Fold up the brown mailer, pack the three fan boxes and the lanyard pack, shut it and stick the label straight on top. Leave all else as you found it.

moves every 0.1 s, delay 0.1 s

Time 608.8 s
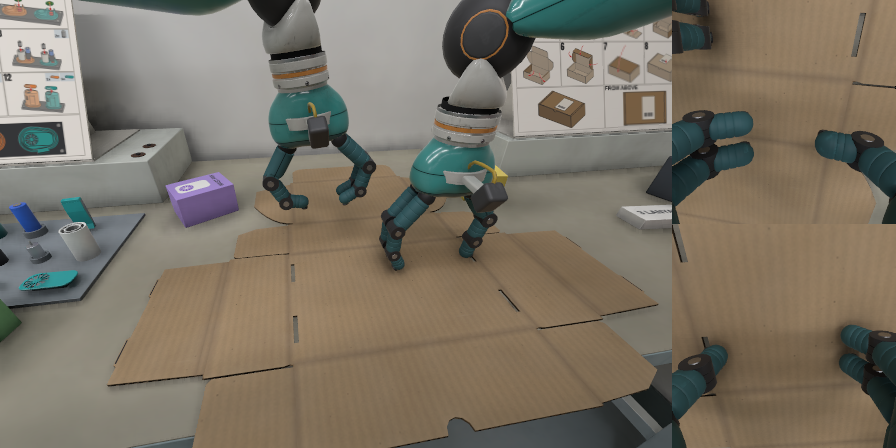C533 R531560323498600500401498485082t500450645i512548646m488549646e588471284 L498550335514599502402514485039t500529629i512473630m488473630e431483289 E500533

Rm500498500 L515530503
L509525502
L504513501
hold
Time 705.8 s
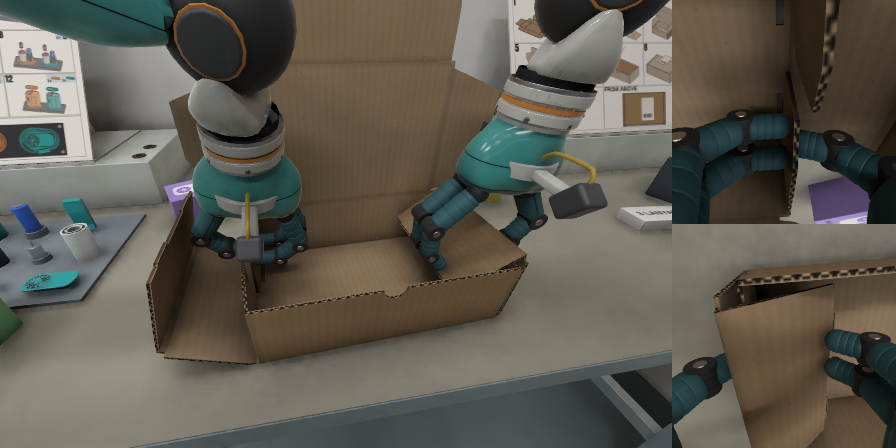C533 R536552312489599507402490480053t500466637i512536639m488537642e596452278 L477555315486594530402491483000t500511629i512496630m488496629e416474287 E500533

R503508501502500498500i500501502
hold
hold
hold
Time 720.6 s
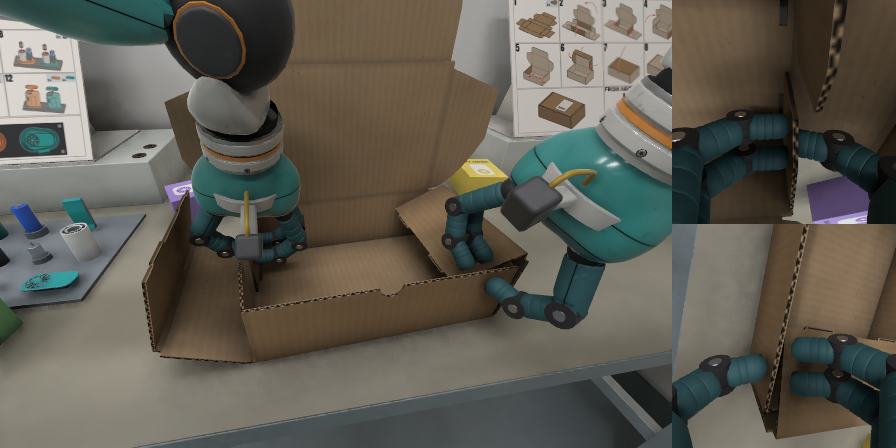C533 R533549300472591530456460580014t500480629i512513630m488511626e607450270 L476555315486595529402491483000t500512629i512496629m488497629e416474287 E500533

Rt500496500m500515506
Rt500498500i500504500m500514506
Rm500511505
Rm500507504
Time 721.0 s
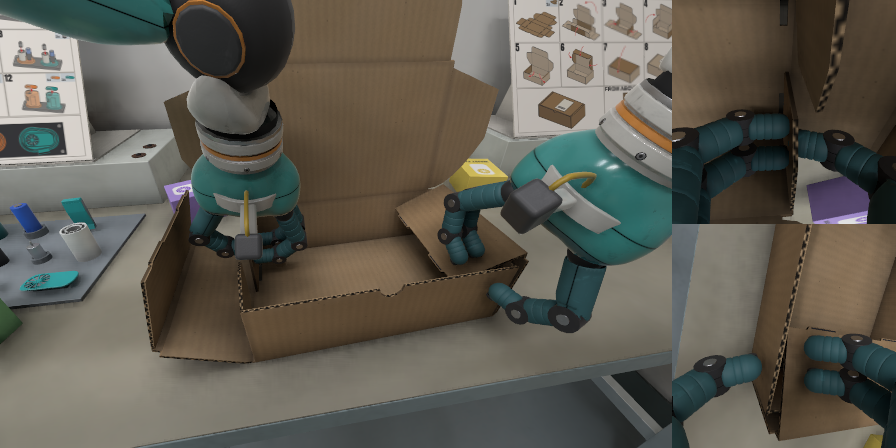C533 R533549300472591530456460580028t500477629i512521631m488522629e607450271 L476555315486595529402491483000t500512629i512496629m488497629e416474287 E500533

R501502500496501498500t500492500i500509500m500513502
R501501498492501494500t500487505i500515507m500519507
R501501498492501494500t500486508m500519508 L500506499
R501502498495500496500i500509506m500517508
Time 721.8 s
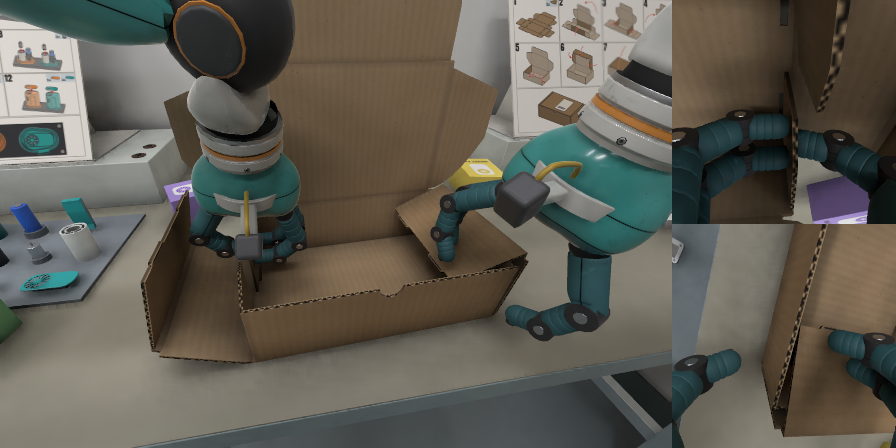C533 R534550298478596520450472582066t500462637i512537638m488553641e602445273 L476555315486595529402491483000t500512629i512496629m488497629e416474287 E500533

R504502501496485496500t500499500m500489500
R505503500496481496500m500487499e491492503
R507504500496479496500m500485499e493494503
R508504500497478495500m500483499 Le503500501
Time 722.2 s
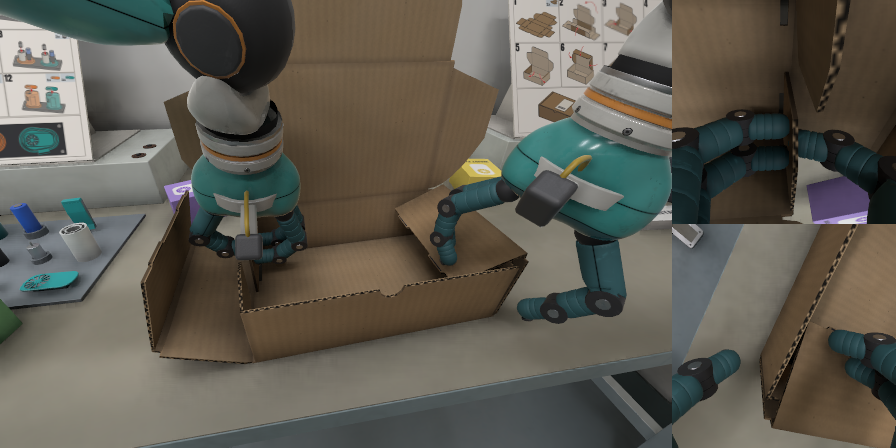C533 R536549299479597512433477570066t500461637i512538638m488551640e600442273 L476555315486595529402491483000t500512629i512496629m488497629e416474287 E500533

R509503499497478495500m500482498
R509501501498479495500m500481498
R509501503498481495500m500481498
R507500505498483494500m500481498
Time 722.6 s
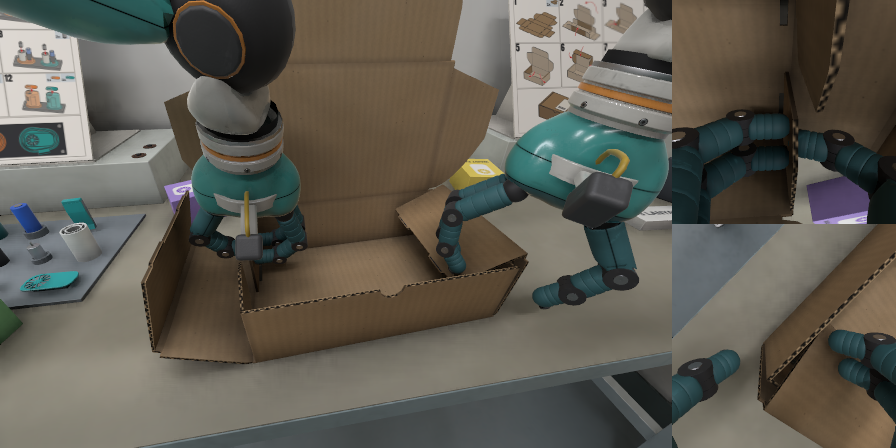C533 R538549299482598505415482549064t500461637i512538638m488546639e599441273 L476555315486595529402491483000t500512629i512496629m488497629e416473287 E500533

R506501508498488495500
R504501511498493496500m500483497
R502502514499497498500m500486498
R501503516
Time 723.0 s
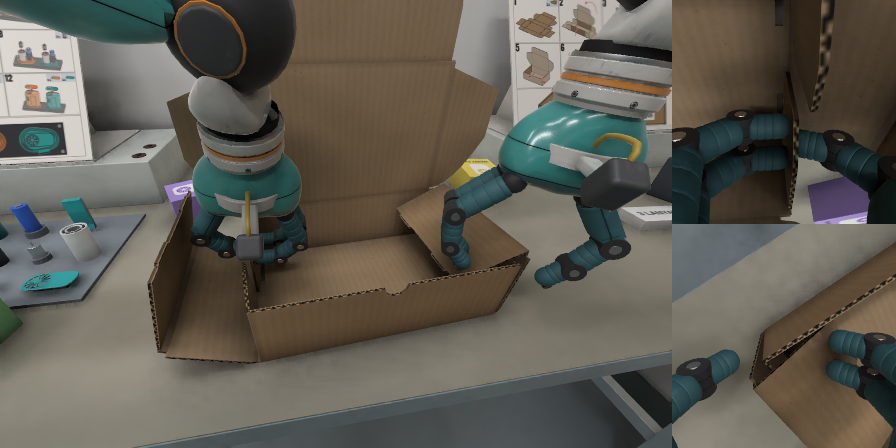C533 R540548302487599500405487528059t500460637i512538638m488536638e598442275 L477555315486595529402491483000t500512629i512496629m488497629e417473287 E500533

R501504512m500492500
R502504507m500495501
Rm500498502
Rm500500502
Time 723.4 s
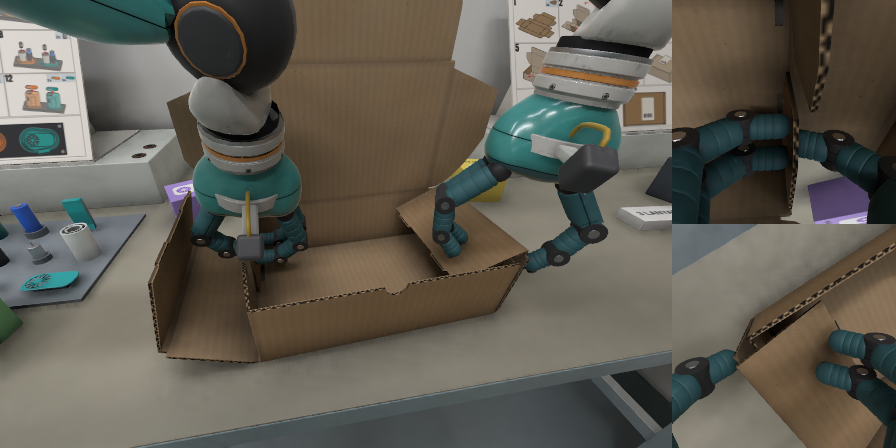C533 R539547306487599500404487526056t500461637i512538638m488529636e597443276 L477555315486595529402491483000t500512629i512496629m488497629e417473287 E500533

Rt500501500i500498498m500501499
R504506504499499498500t500506494i500495493m500501494
R505507507499495498500t500507492
R503507509500487498500i500496495e495505505 L499505500
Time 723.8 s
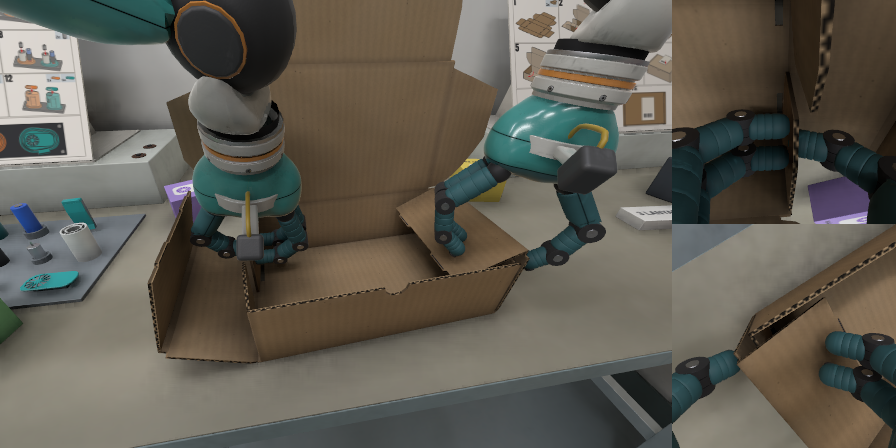C533 R540548307488599500404488524051t500464634i512534634m488532633e597444276 L477555315486595529402491483000t500512629i512496629m488497629e416473287 E500533

R501506508501479498500t500502497e493505505 L499504500498500501500
R500506508502474497500t500500503i500498499m500498500e494506505 L498503501497500500500
R500506507502472498500t500507502i500493498m500493500e495507504 L498502501496500500500
R499505508501479498500t500514497i500488495m500489498 L498501501496500500500
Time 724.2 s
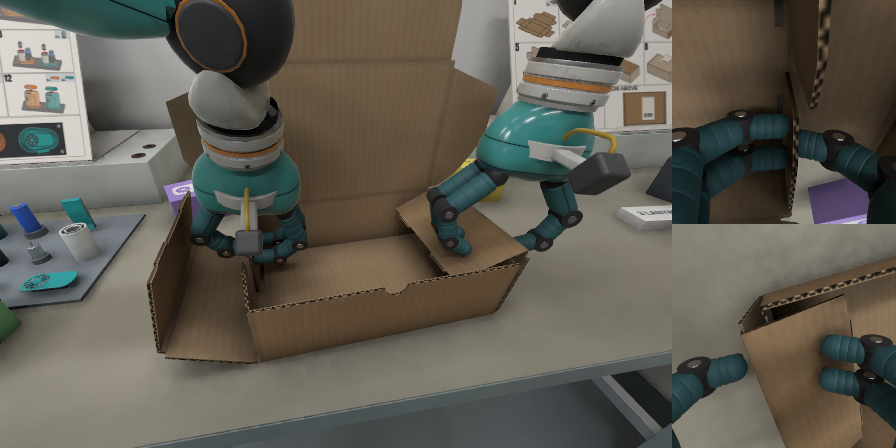C533 R540549310490600499401490492046t500467631i512531631m488529628e595445277 L477555315487595527402491483000t500512629i512496630m488497629e416473287 E500533

R499504509500490499500t500497500i500501500m500503503 L499501502497500500500
R500504508t500494499i500503501m500506503
Rt500492499i500506503m500508504
Rt500498499i500504502m500506503
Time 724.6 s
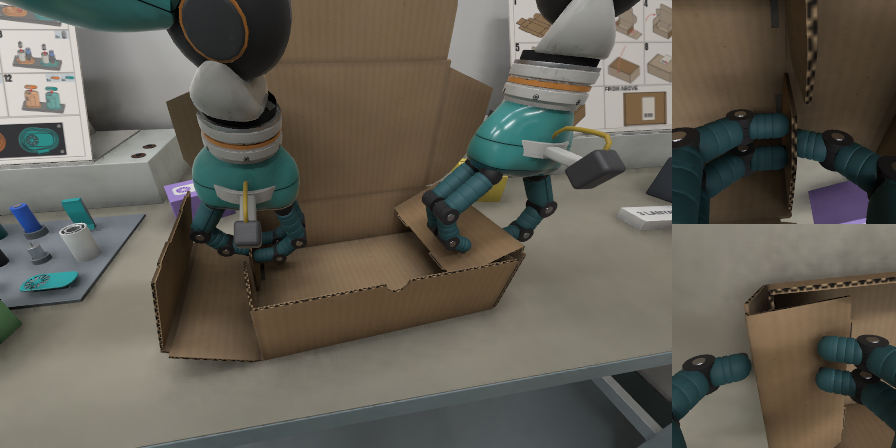C533 R539550313491600498403491478044t500469630i512530630m488529629e594447279 L476555315487596524402491483000t500511629i512496631m488496629e416473287 E500533

hold
hold
R499503500501500499500t500504500i500500501m500499500
R498504501502498498500i500499500
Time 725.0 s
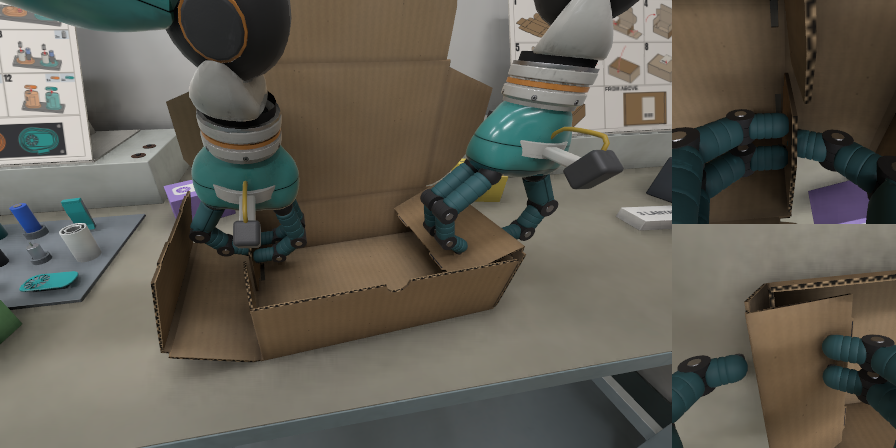C533 R539550313491600498403491479048t500468630i512532631m488533631e593448279 L476555315487596524402491483000t500511629i512496631m488496629e416472287 E500533

R497505501503498498500t500504500i500499500
R497506501505499498500t500506500
R497508501506500499500i500501501
R497509501506500500500t500500499i500500501m500499500
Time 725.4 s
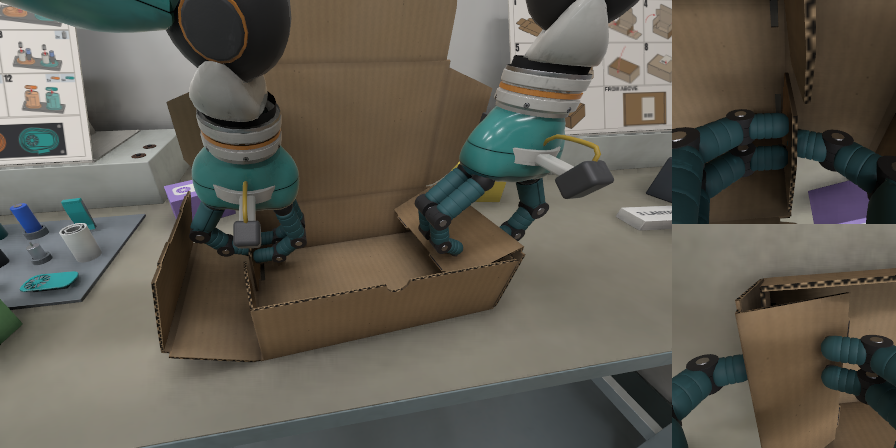C533 R538551314493600504403494476041t500473630i512531630m488532631e592447279 L476555315487596524402491483000t500511629i512496631m488496629e416473287 E500533

R498508501507500501500t500500499i500497500m500497499
R499506501507500502500
R500504501505500501500t500501499
Rt500502500
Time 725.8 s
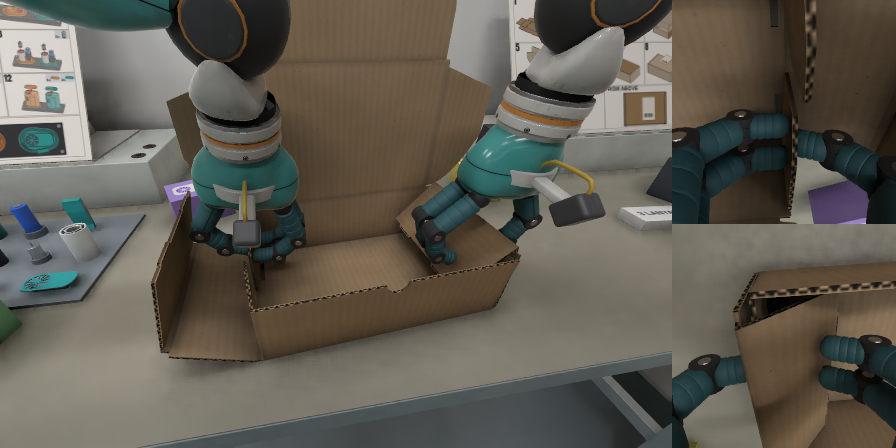C533 R537554314491599513403495476039t500474629i512530630m488530630e591447279 L476555315487596524402491483000t500511629i512496631m488496629e416472287 E500533

Rm500499500
hold
R500502500i500498500m500499500
R499503500501500500500
R498506500503500499500m500499500
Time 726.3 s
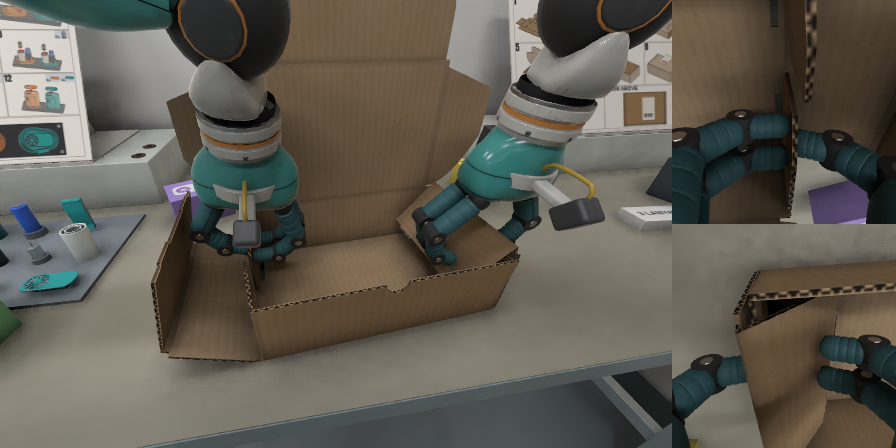C533 R537554314492599514403495476037t500475629i512530630m488529630e591447279 L476555315487596524402491483000t500511629i512496631m488496629e416472287 E500533

R499507501505501499500i500498500
R501508501505501500500t500502499i500498500m500498500e497501502
R502507502505500500500t500503499
R503506502505500500500t500501500
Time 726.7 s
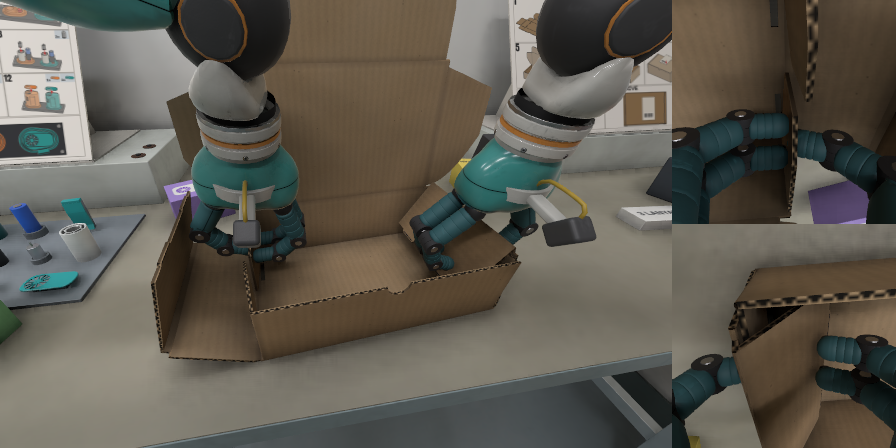C533 R537556314492598520403497477036t500475629i512528630m488528630e590447280 L476555315487596524402491483000t500511629i512496630m488496629e416472287 E500533

R503504501t500501500i500498500
R502503500501500500500
hold
hold
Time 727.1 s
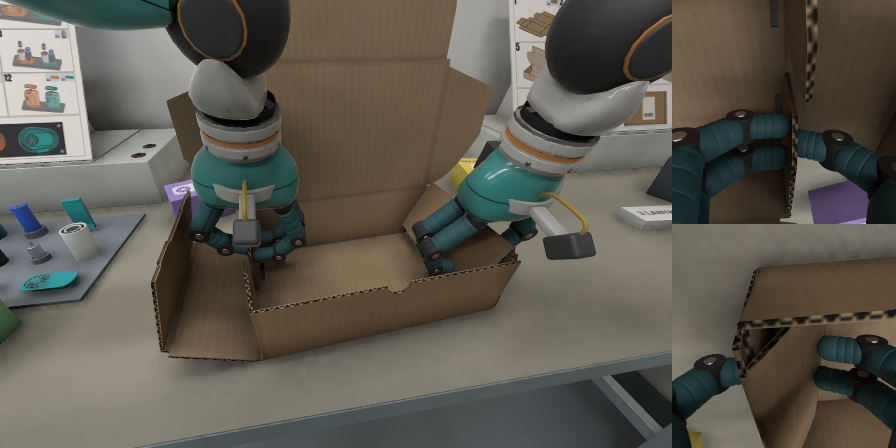C533 R537557315492597525403498476034t500477628i512529630m488527630e591448280 L476555315487596524402491483000t500511629i512496631m488496629e416472287 E500533

R502502501501500500500
R502502501502500500500
R502502501503500500500
R502502502
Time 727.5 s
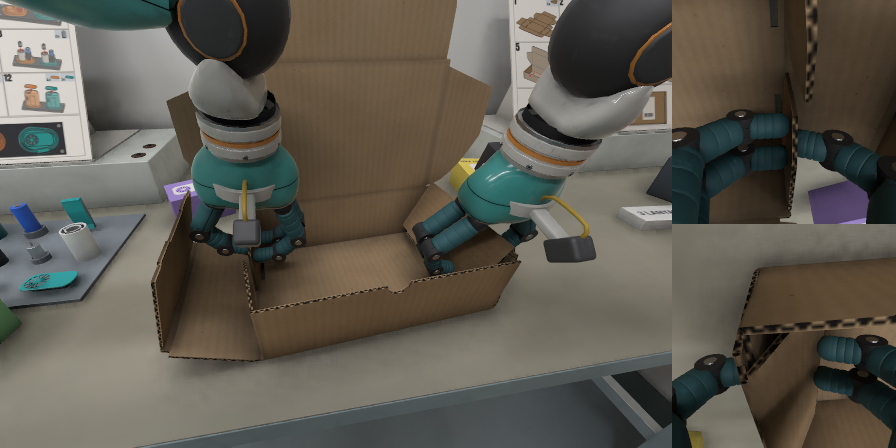C533 R537558315492596526403498476033t500477628i512529630m488527630e591448280 L476555315487596524402491483000t500511629i512496631m488496629e416472287 E500533

R503502502502500500500
R503502501502500500500
R502502501502500500500i500497500
R502502501
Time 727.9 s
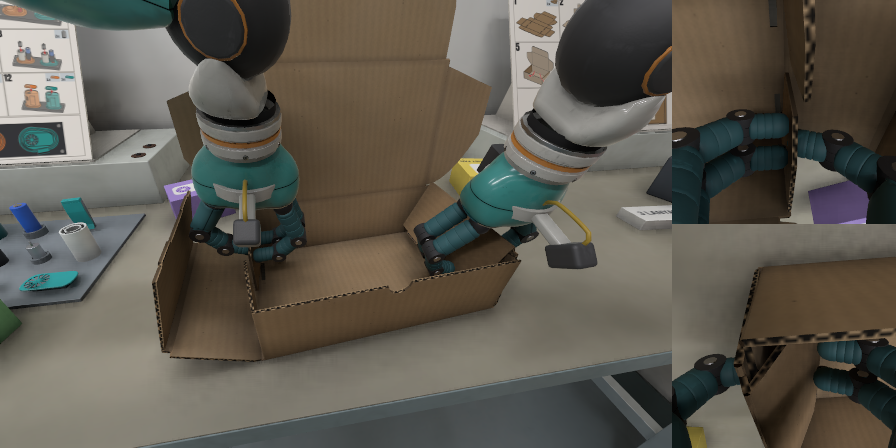C533 R538558315491595529403498476033t500477628i512529630m488527630e592449280 L476555315487596524402491483000t500511629i512496630m488496629e416472287 E500533

hold
Li500515489
hold
hold
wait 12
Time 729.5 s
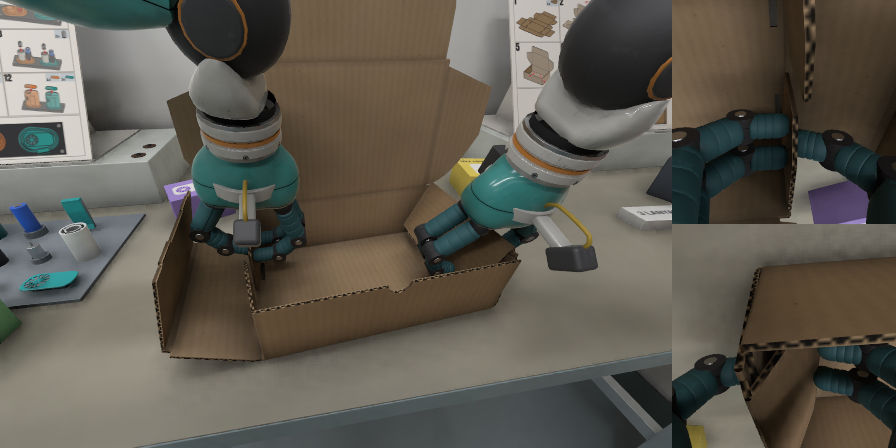C533 R538558315491595530403498476033t500477628i512529630m488527630e593449280 L476555315487596524402491483000t500511629i512496630m488496629e416472287 E500533

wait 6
R499499500499500500500
R497498499498500501500
R498498500m500499500
R501500501t500501500
R502501501t500502499i500497499m500498499
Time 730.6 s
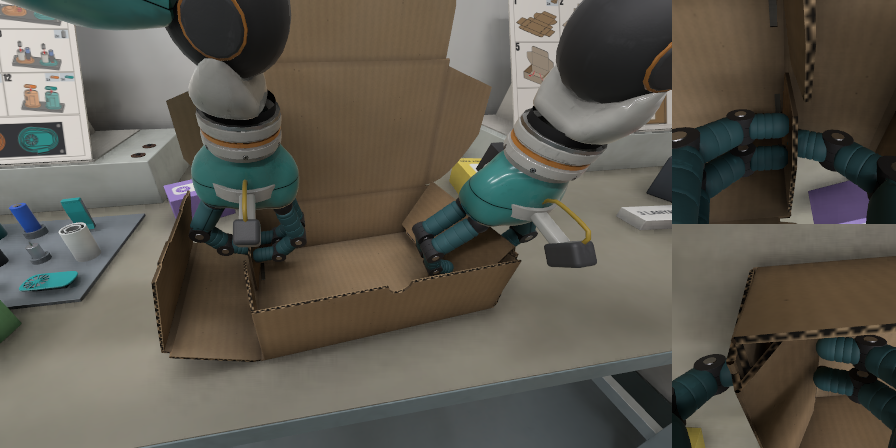C533 R537557315490595528403497476034t500477629i512528630m488527630e592449279 L476555315487596524402491483000t500511629i512496630m488496629e416472287 E500533

R502501501500500499500t500503499i500496499
R502501501
hold
R501501500i500495499m500499500
